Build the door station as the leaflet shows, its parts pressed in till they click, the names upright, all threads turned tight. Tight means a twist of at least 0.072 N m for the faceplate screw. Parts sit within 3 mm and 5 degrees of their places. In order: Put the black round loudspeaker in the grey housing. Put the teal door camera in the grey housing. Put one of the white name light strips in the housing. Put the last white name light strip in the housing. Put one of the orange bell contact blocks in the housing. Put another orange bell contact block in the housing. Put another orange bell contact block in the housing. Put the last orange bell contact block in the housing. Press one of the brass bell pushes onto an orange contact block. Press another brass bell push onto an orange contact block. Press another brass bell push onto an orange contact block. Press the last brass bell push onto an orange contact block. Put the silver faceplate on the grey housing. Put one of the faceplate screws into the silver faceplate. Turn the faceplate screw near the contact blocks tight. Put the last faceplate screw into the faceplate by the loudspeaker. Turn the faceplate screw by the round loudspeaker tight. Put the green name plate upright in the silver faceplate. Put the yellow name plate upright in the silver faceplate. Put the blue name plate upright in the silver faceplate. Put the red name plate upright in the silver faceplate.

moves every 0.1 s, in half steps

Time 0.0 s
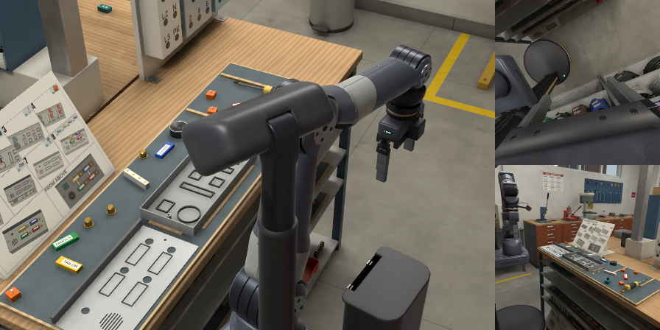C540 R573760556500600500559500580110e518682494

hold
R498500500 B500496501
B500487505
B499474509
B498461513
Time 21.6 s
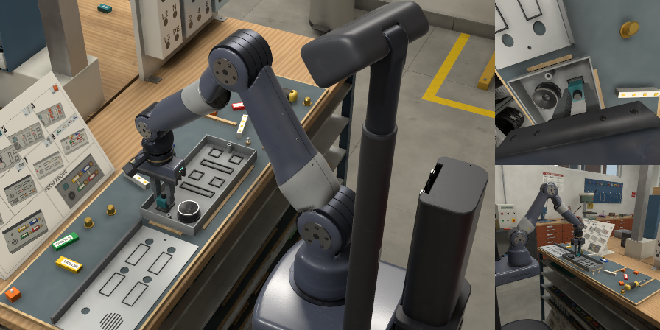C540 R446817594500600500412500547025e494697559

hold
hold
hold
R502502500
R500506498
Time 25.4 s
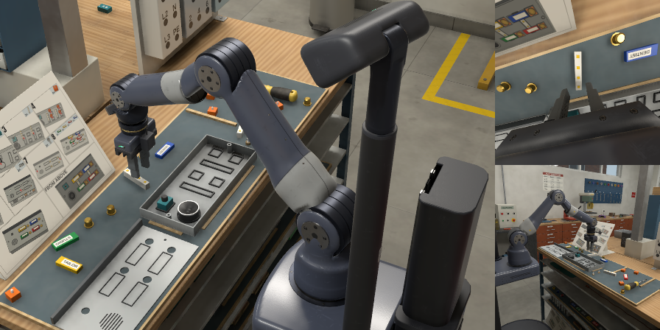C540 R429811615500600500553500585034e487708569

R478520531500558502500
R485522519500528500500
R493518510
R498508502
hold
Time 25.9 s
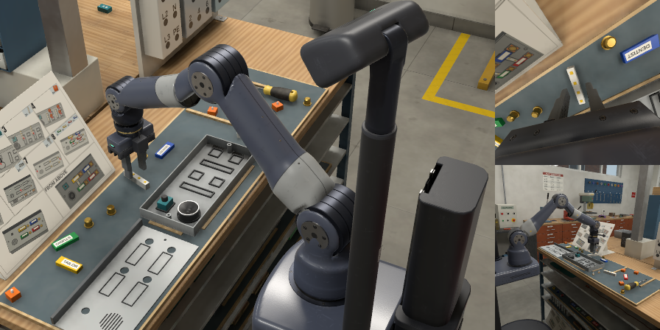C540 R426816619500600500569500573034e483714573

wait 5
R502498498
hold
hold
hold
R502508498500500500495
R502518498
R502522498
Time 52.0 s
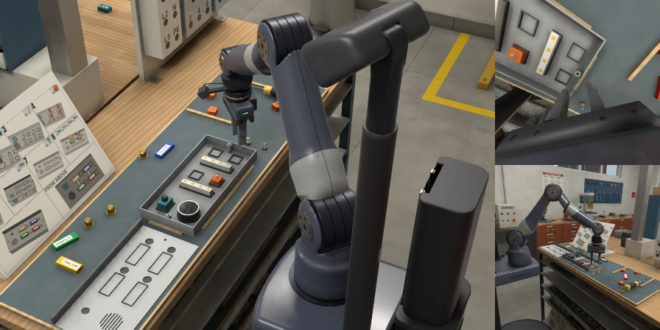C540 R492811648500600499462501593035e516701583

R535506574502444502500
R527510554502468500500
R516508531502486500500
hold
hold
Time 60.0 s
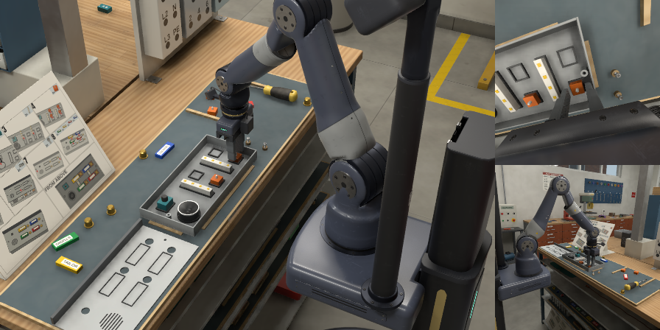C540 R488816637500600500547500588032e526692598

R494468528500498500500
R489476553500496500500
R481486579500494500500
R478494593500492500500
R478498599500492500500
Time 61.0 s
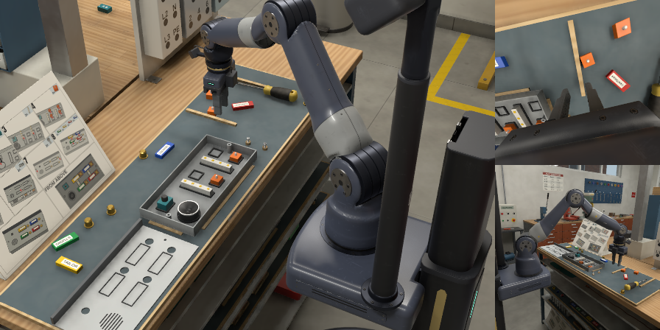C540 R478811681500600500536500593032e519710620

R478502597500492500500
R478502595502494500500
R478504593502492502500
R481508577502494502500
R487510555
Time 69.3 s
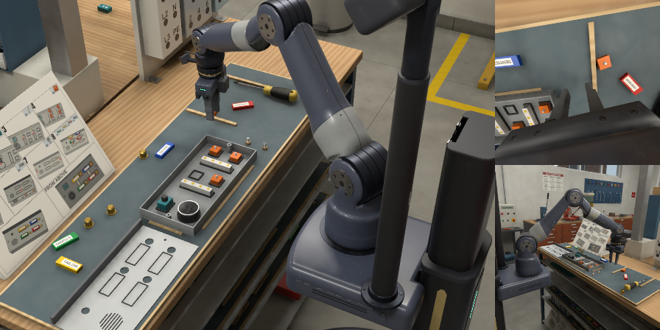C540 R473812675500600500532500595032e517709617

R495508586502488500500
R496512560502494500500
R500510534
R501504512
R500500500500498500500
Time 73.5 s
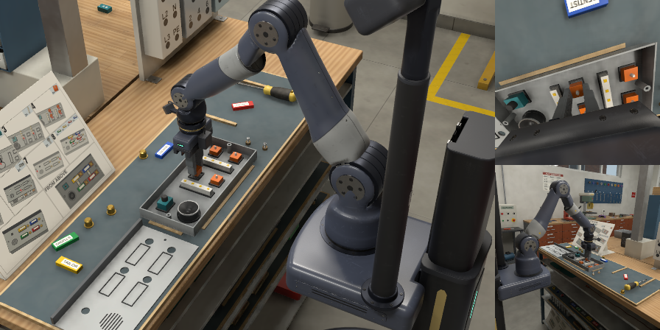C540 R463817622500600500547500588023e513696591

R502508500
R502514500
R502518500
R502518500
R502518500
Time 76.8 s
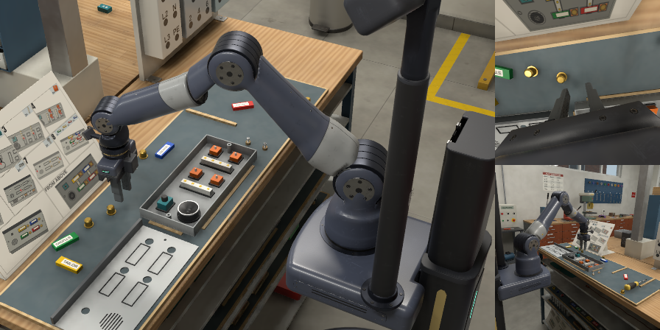C540 R419814594501600501533499595033e490711579

R460512473
R483508489
hold
hold
hold
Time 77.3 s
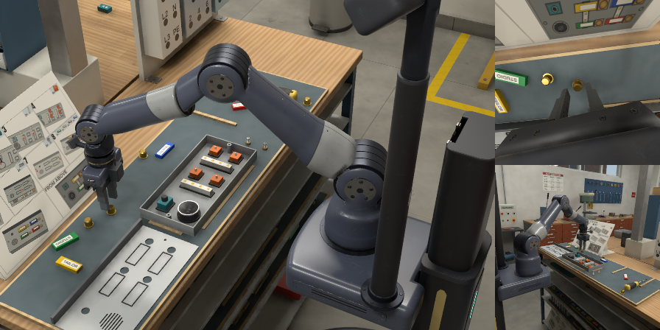C540 R413816591500600501531499595033e486716577

R502498500
R502498502
hold
R504498502
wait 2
R504510498
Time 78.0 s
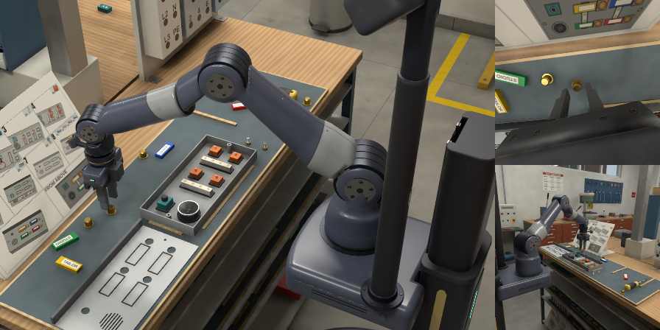C540 R413816591500600500532499595033e486716577

R504524498
R502530498
R502524500
R502514500
hold
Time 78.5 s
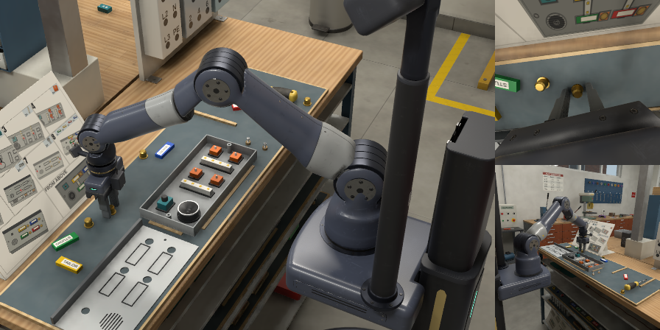C540 R413822591500600500531499595033e484718577

R502498500
hold
R502498500500500502467
hold
hold
hold
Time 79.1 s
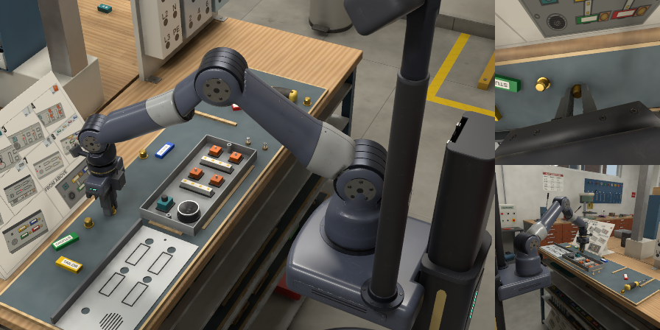C540 R413822591500600500531500595017e484718577

R504498500
hold
R504494502
R508480504
R519464511500502500500
R543458525500504500500
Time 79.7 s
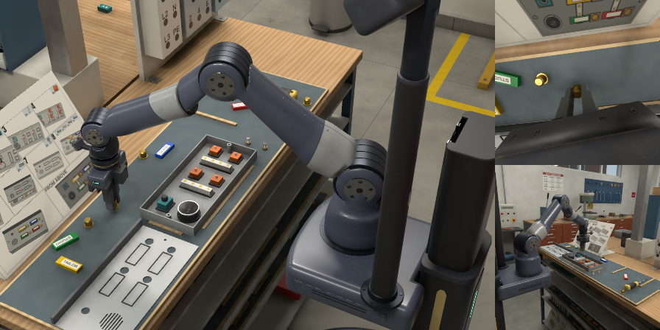C540 R416817592499600501532500595017e487715578

R564460540498508500500
R579470551498510500500
R585482553500508498500
R587490554500508498500
R587494554500510500500
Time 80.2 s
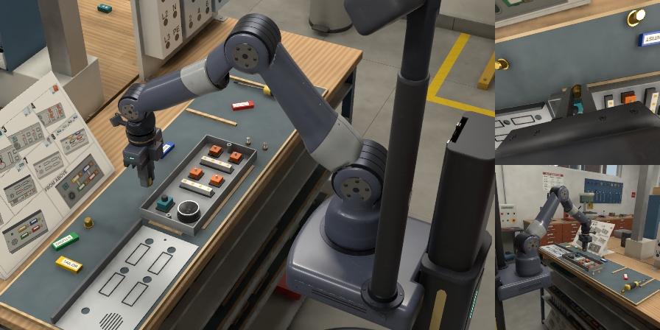C540 R438812606500600500540501592017e500703583

R589498556500510500500
R587498554500508500500
R583500553502508500500
R579502549502508498500
R560508536500506498500
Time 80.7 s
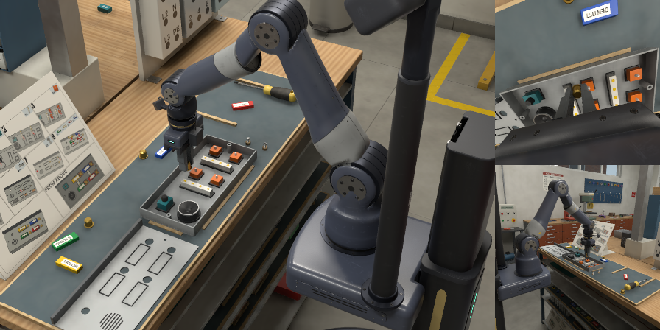C540 R460812620500600500547500588017e513696589

R541510525
R519506511
R508502504
R502500500
hold
hold
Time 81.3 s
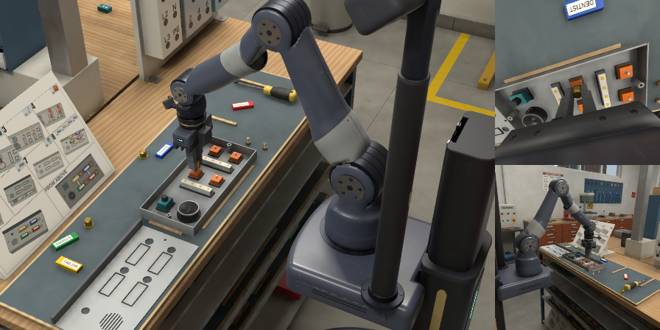C540 R463814622500600500548500588017e515695591

hold
R500500500
R500504500
R500510500
R502514500
R502514500
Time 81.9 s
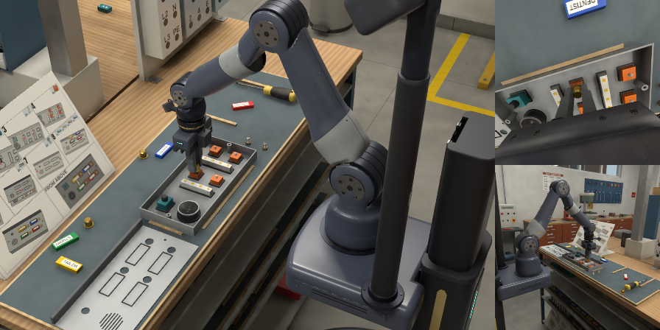C540 R463816622500600500548500588017e513696591

R502512500
hold
R502504500
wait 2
R502504500500500500510
R502504500500500500509
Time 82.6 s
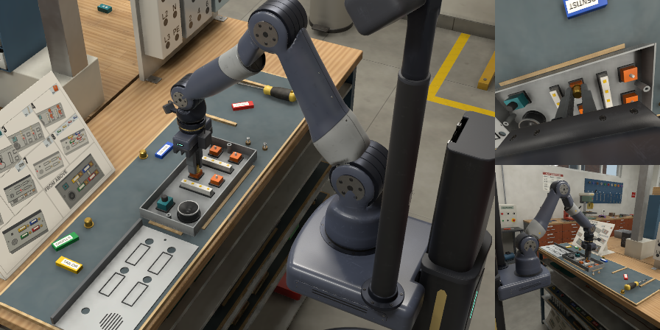C540 R463817622500600500548500588017e513697592

hold
hold
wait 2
R500488500
R500470500
R488460507
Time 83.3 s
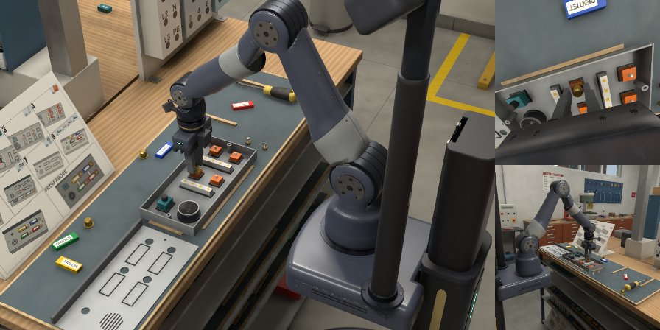C540 R463815622500600500548500588026e514696591

R469462520
R448474533
R429488544
R419498549
R417504549
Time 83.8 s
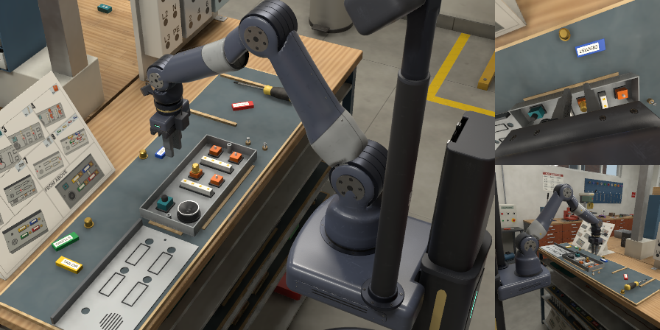C540 R447809632500600500548500588026e507702595

R419508549
R423514547
R439520538
R460526524
R481520511
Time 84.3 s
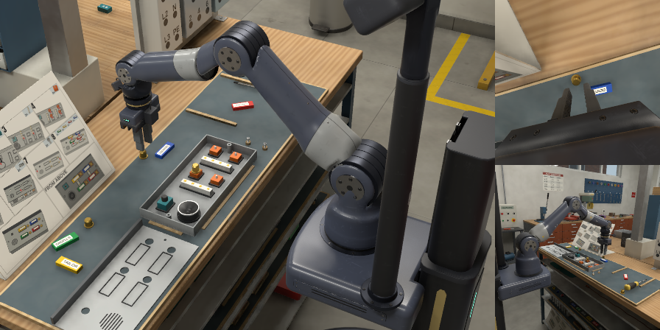C540 R429814643501600500548500588026e494718603

hold
R502500502
hold
hold
R500512498
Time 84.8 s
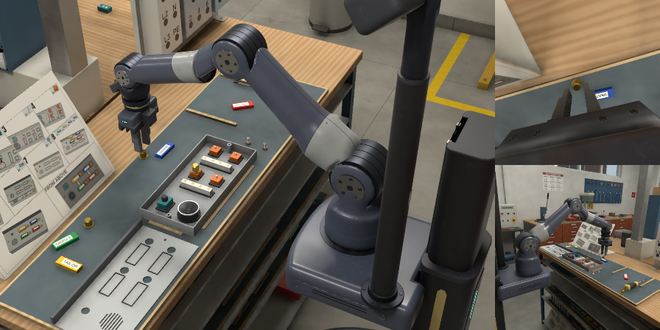C540 R428815643500600500548500588026e493720603

R500524498
R500530500
R502526500
R502516500
R502504500
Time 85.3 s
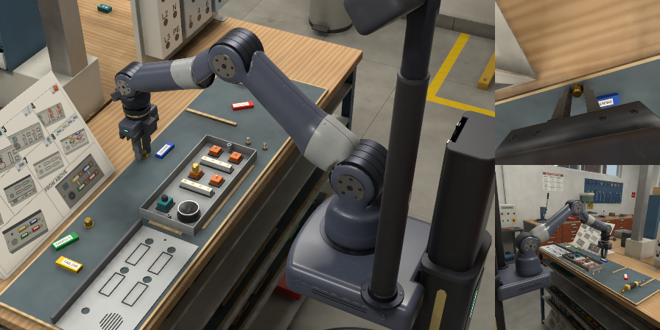C540 R428822643500600500548500588026e491723604

hold
hold
R502498500500500500474
hold
hold
hold
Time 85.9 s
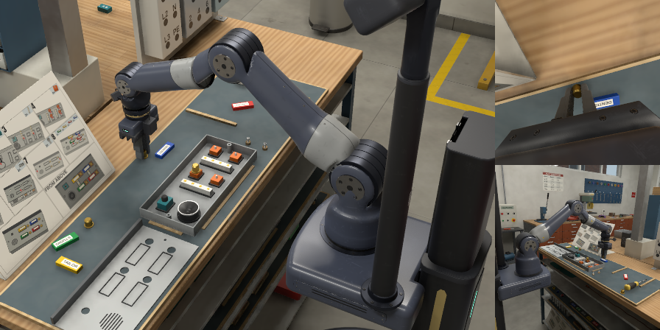C540 R428822643500600500548500588017e491723604

R506488498
R512472499
R532460500500504502500
R562456502500508500500
R584462501500508500500
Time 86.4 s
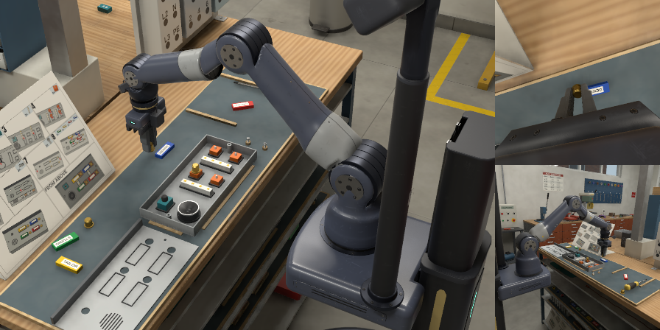C540 R435815644500600500550500586017e497714603

R594476502500510500500
R602486502500512500500
R602494502498512498500
R600498500498510498500
R598500502500510498500
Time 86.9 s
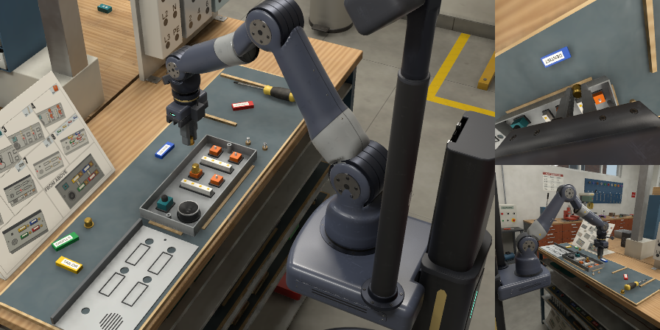C540 R461811644500600500559501581017e513701601

R582502501500508500500
R558510500500504500500
R534510500
R514506501
hold
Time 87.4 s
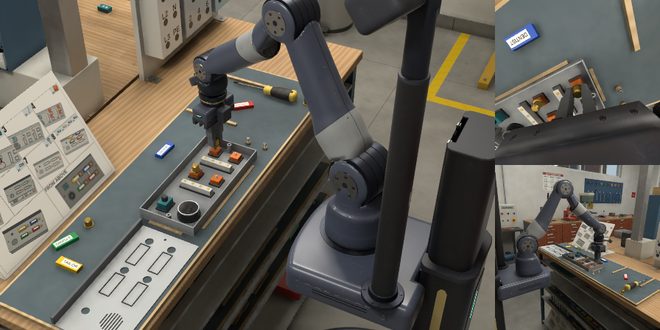C540 R475813644500600500562500579017e520697601

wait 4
R500498498
hold
hold
hold
R500502500500502500500
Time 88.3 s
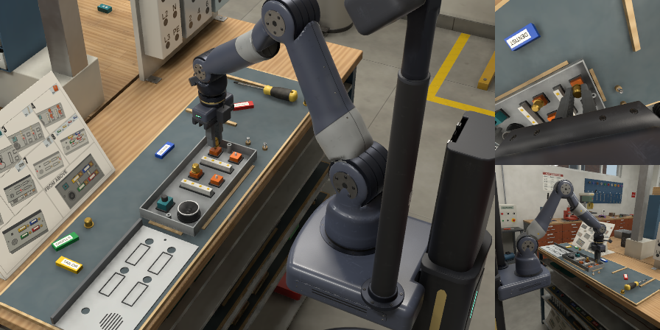C540 R475813644500600500562500579017e520697601

R500506500
R502510500
R502514500
R502516500
R502512500
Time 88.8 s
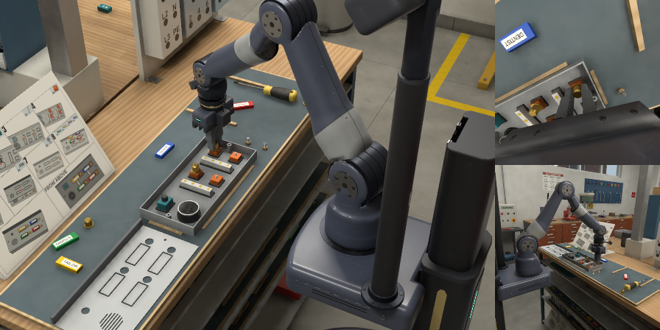C540 R475817644500600500562500578017e518698602

R502506500
hold
hold
R502506500500500500510
R502504500500500500509
hold
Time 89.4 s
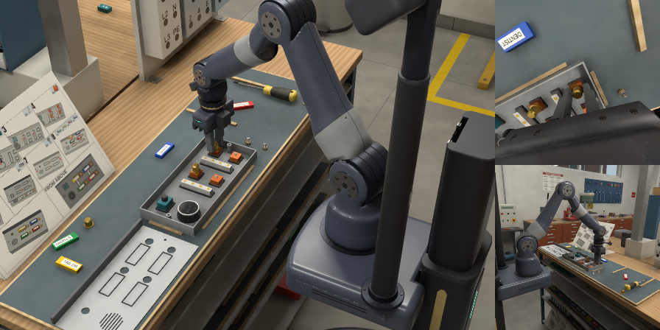C540 R475818644500600500562500578026e518699603

hold
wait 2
R500488498
R502470500
R510460507
R523460517500502500500
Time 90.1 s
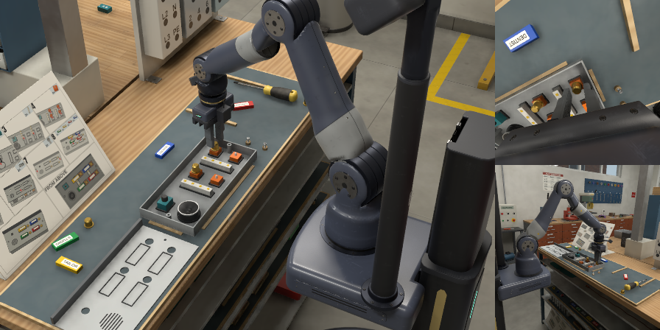C540 R476812645500600500562500578026e520696601

R540472533
R557488548500504500500
R570498561500506500500
R576500565500506500500
R578500565500506500500
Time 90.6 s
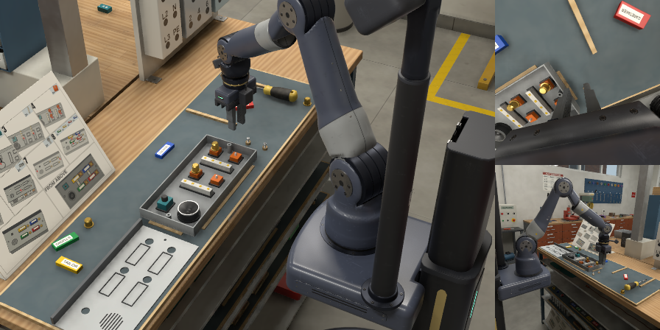C540 R491809658499600500566501575026e528695606

R578500565500508500500
R578500565502508498500
R578500565502506498500
R578500565500506500500
R576502565500506500500
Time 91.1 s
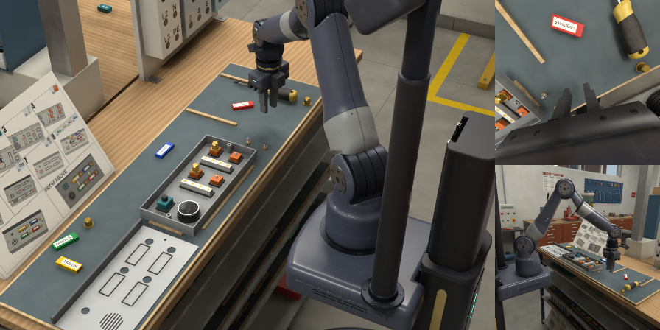C540 R512809677499600500570501571026e537698615

R578504565500506498500
R576506563502506498500
R574510563502506500500
R572514561500506500500
R561520550
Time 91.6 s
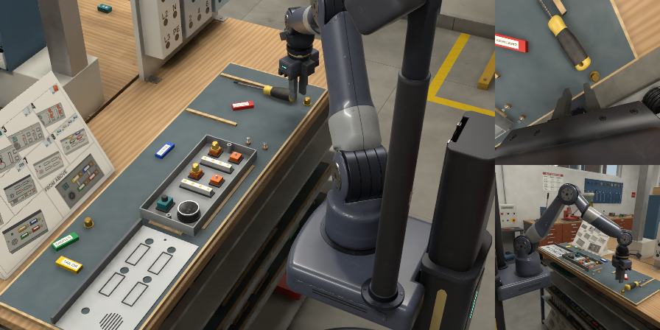C540 R533812694500600499574501567026e546705626

R540522533
R521518517
hold
R502500500502502500500
hold
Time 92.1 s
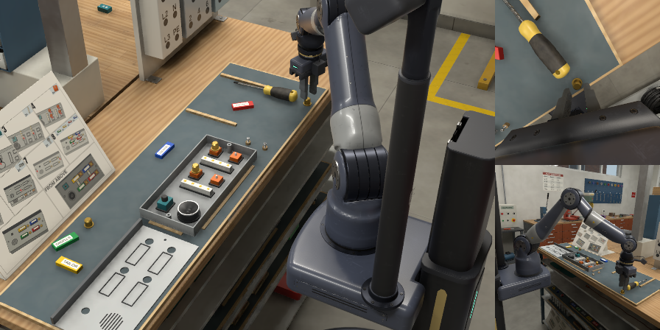C540 R539815699500600500575500566026e548709630

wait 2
R498500498
hold
R498498496
hold
R500498498
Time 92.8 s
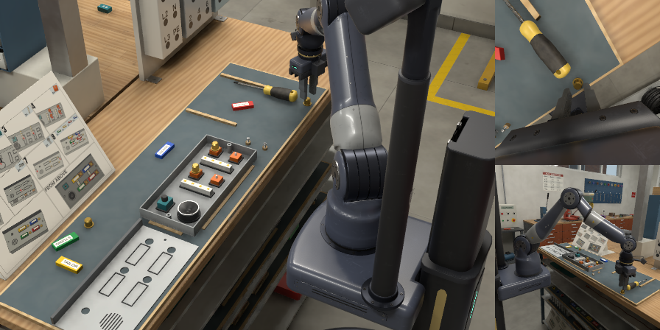C540 R539815699500600500575500566026e548708630

hold
R500502500
R500512500
R500524502
R500528500
R500526500
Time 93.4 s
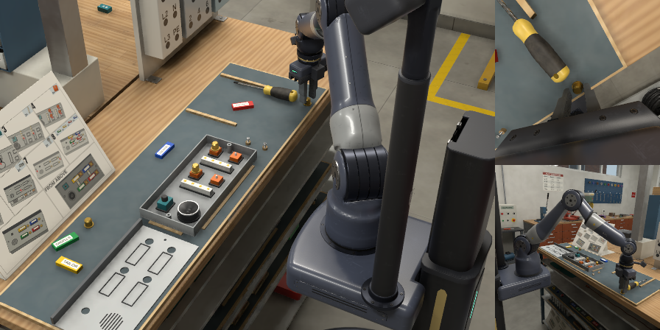C540 R539820699500600500575500566026e548711632

R500516498
hold
hold
R500498498500500500474
hold
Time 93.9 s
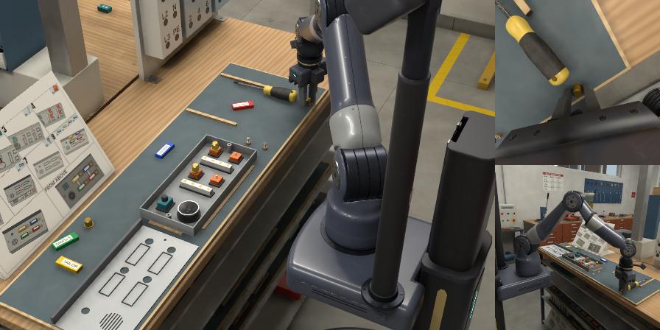C540 R539822699500600500575500566024e548712633

hold
hold
R500496498
R495482492500498500500
R485466481500496500500
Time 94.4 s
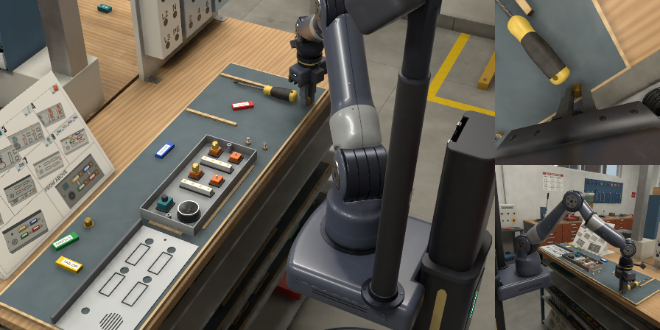C540 R538821699500600500575500567017e548711632

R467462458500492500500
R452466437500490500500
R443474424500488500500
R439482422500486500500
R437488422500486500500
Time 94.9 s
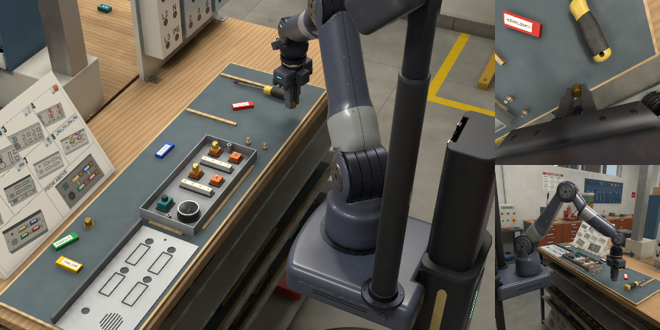C540 R525813683500600500568500574017e542700619

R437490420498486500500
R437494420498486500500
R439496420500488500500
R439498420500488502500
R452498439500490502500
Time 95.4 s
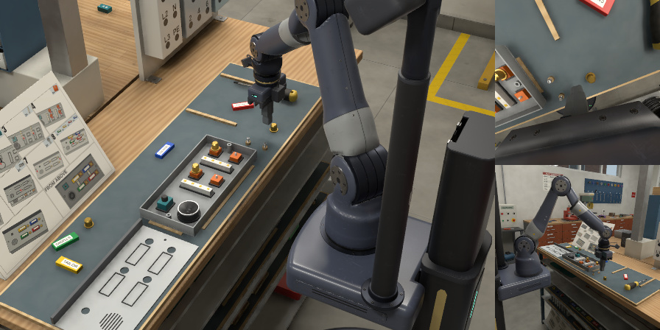C540 R508811661500600501558499582000e535694607

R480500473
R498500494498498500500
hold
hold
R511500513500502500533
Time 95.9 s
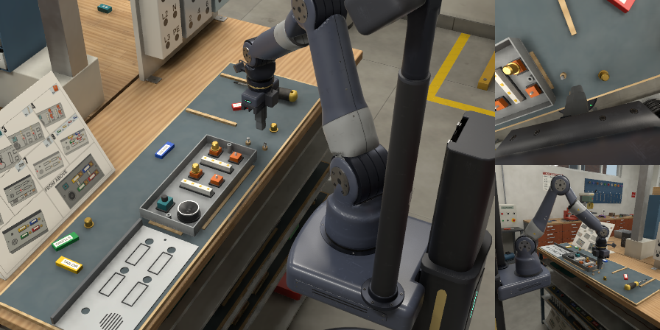C540 R505812657500600500556500583000e534693605

R522500529500506500500
R533504544500508500500
R539508553500510500500
R531514542500508500500
R520518525
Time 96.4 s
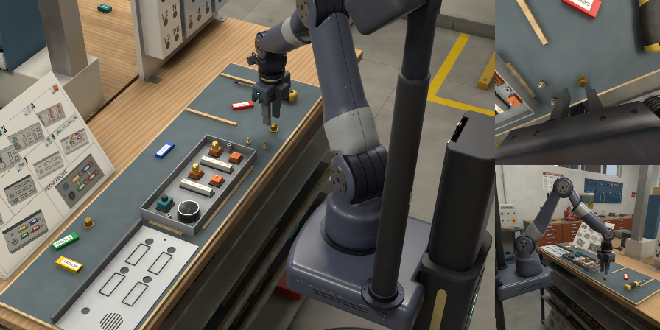C540 R513814668500600500561500579033e537696612

R509512511502502500500
hold
hold
hold
R500512500
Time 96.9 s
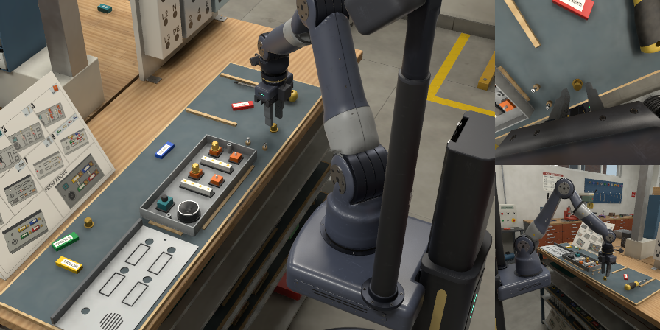C540 R514815670500600500562500578033e537697613

R500526500
R500530498
R500526498
R502516498
hold
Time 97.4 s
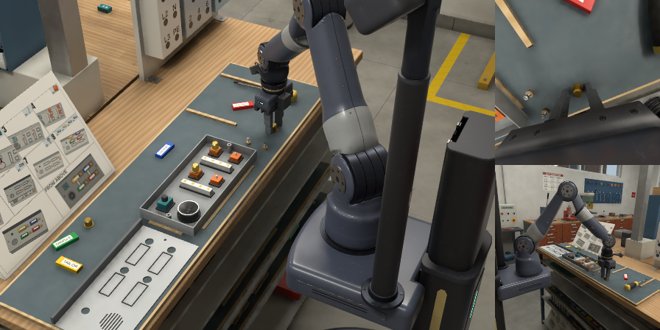C540 R514822669500600500562500578033e535700617

hold
R500498500
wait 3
R502500502
hold
hold
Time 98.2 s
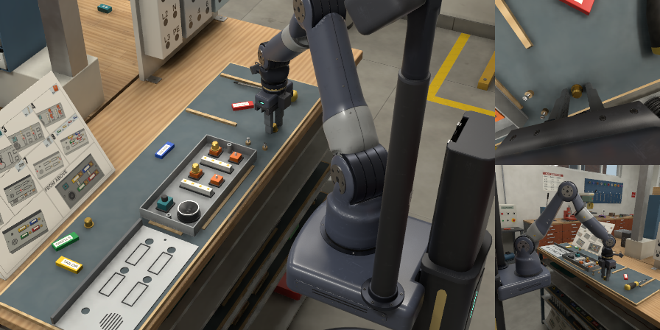C540 R514822670500600500562500578033e535700617

R500498498
hold
R500498498500500500467
hold
hold
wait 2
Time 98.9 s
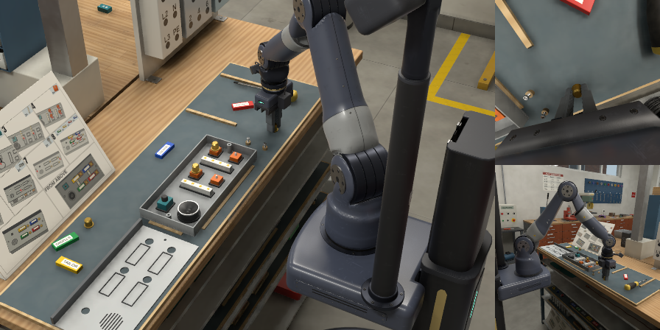C540 R514822670500600500562500578017e535700617

hold
R500490498
R496476494
R485462479500496500500
R469458458498492500500
R456464441500490500500
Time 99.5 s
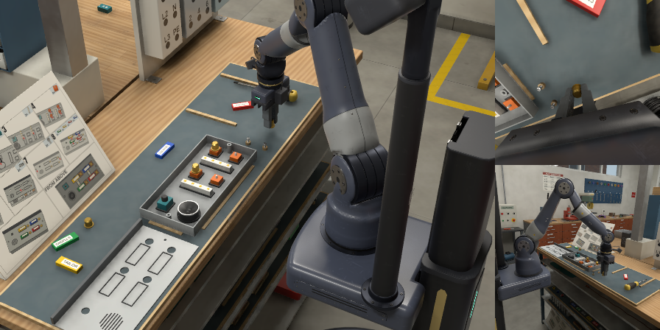C540 R510815665500600500560500580017e535696611

R448474431500490500500
R444484426500490502500
R444492428498488502500
R444498428498488500500
R446498433498490500500
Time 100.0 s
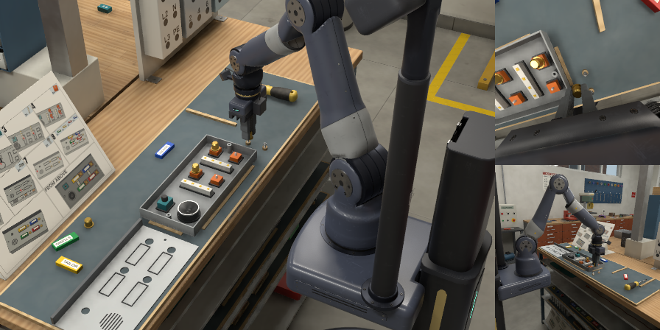C540 R495811646500600500551500586017e531691599

R455502443500492502500
R472512462
R485512481
R496506494498500500500
R500500498
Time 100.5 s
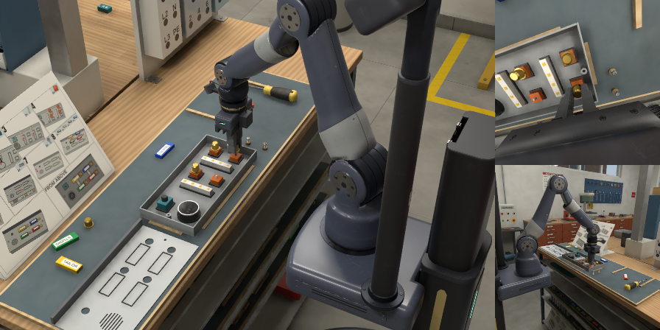C540 R488813637500600500548500588017e527691596

hold
hold
R502502500
R502504500
R502510500
R502514500
